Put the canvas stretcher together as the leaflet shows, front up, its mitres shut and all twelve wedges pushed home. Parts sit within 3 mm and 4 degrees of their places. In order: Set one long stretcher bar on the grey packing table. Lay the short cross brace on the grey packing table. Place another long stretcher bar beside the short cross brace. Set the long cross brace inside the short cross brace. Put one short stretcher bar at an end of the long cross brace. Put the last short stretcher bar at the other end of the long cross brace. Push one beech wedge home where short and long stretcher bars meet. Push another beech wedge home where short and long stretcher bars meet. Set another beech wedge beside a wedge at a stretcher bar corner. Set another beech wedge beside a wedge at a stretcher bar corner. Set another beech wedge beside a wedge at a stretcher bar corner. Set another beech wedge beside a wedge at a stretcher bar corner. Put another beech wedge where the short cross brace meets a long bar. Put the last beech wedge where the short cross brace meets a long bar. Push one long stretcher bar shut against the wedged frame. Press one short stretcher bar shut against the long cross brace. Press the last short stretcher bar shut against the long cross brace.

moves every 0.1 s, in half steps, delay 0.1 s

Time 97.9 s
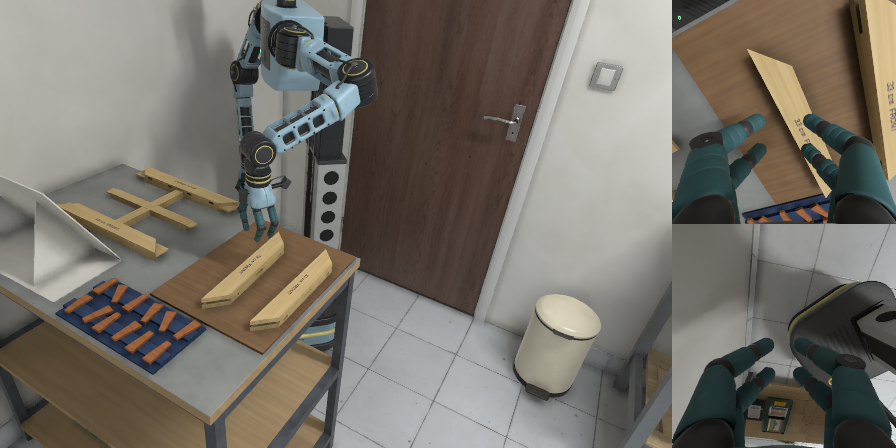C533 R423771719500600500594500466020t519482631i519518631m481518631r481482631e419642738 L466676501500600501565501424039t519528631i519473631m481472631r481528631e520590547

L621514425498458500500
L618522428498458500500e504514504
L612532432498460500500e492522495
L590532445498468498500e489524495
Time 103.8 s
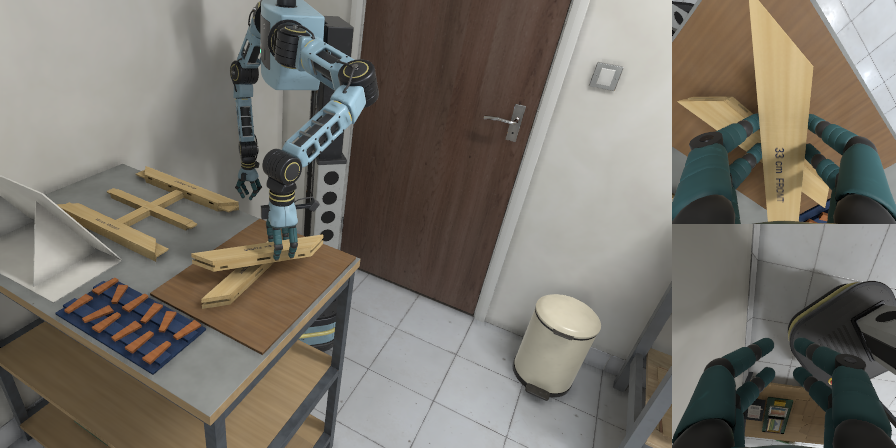C533 R424771719500600500594500466020t519482631i519518631m481518631r481482631e419642738 L475680493501600499524499403039t519527630i519472631m481472631r481527631e518591546

L457496522500550500500e489500491
L457496523500550500500
L457496523500550500500
L457496523502550502500
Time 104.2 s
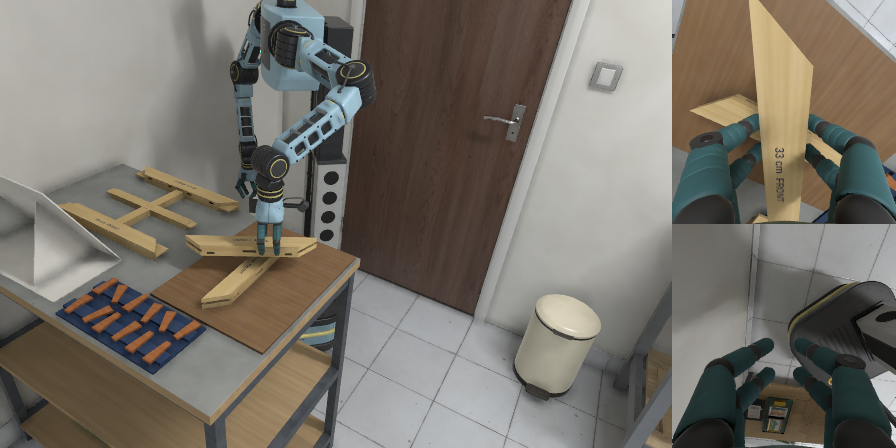C533 R424771719500600500594500466020t519482631i519518631m481518631r481482631e419642738 L467680496501600499495499400039t519527630i519472631m481472631r481527631e516590544

L457496523502550502500
L457496523500550502500
L457496523500550500500e485500490
L457496523500550500500e481502488
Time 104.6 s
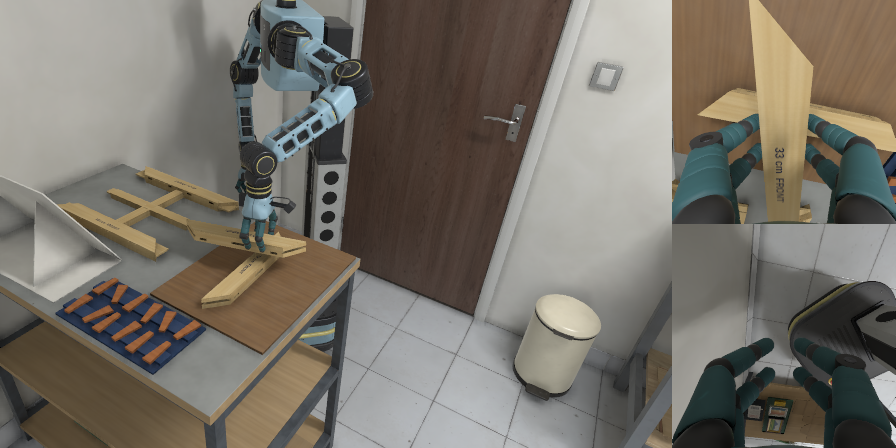C533 R423771719500600500594500466020t519482631i519518631m481518631r481482631e419642738 L460679499500600499467500406039t519527630i519472631m481472631r481527631e513590542

L457498523500550500500e481502488
L455498523500552502500e477500485
L457498523500550502500e477496485
L457496523500550502500e475496485
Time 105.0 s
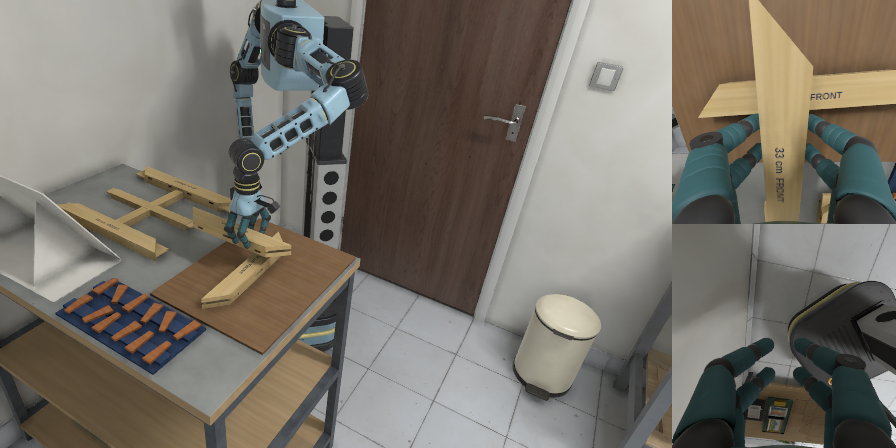C533 R424771719500600500594500466020t519482631i519518631m481518631r481482631e419642738 L453679503501600499441500419039t519527630i519472631m481472631r481527631e509590540

L457496523500550500500e477500487
L457498523500550500500
L457498523502550500500
L457498523502550500500
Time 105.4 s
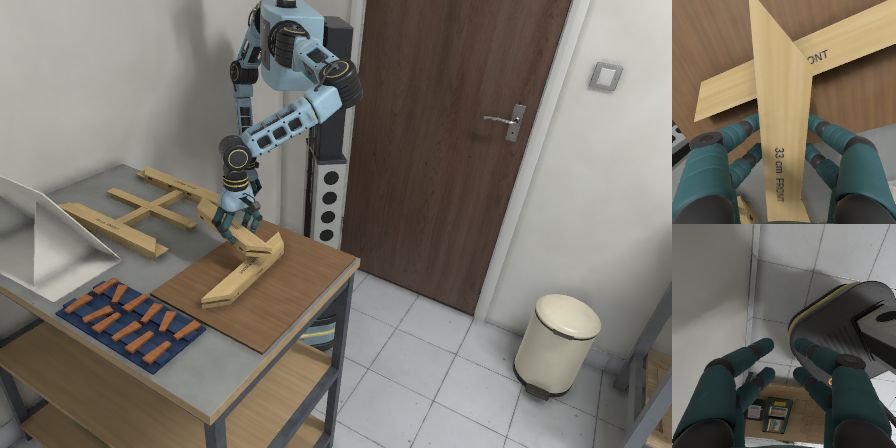C533 R423771719500600500594500466020t519482631i519518631m481518631r481482631e419642738 L446679506501600499421500439039t519527630i519472631m481472631r481527631e505589538

L457498523500550500500
L457498523500550502500
L457500523500550502500
L459504524500550500500
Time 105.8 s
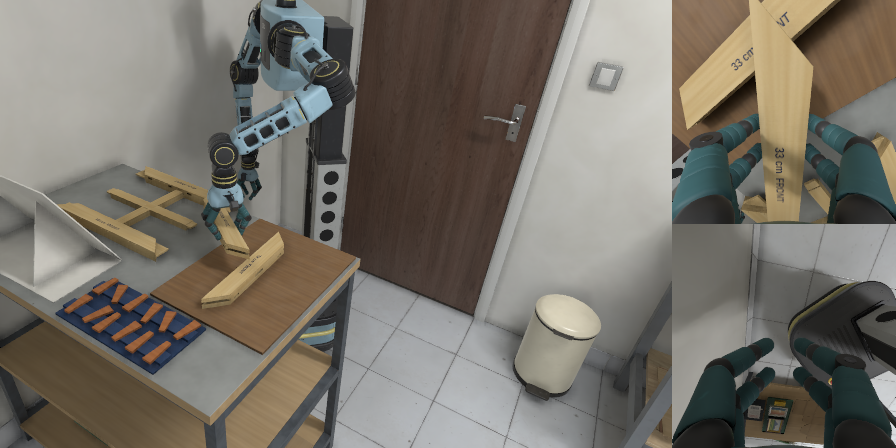C533 R423771719500600500594500466020t519482631i519518631m481518631r481482631e419642738 L438680509500600499407500464039t519527630i519472631m481472631r481527631e500589535

L459508524500550500500
L457508523500550500500
L457510523502552500500
L457510523502552500500
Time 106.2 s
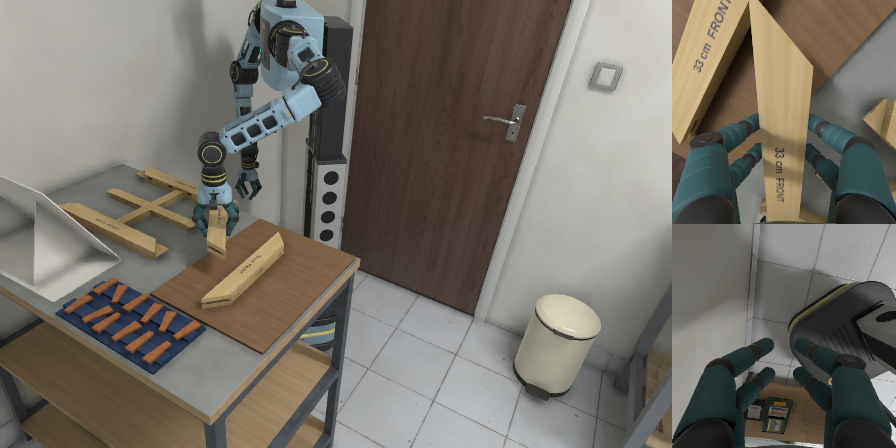C533 R423771719500600500594500466020t519482631i519518631m481518631r481482631e419642738 L431681513501600499400501492039t519527630i519472631m481472631r481527631e493588533

L459512524502550500500
L459512524500550502500
L459512524500550502500
L459514524500550502500
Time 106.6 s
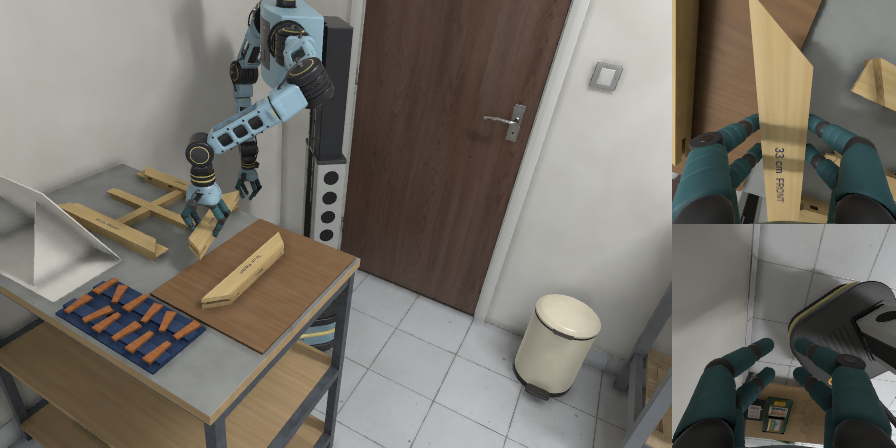C533 R423771719500600500594500466020t519482631i519518631m481518631r481482631e419642738 L424684516501600499402501521039t519527630i519472631m481472631r481527631e486588531

L459520524500548500500
L462530520500544500500
L474540515500530500500
L487544509
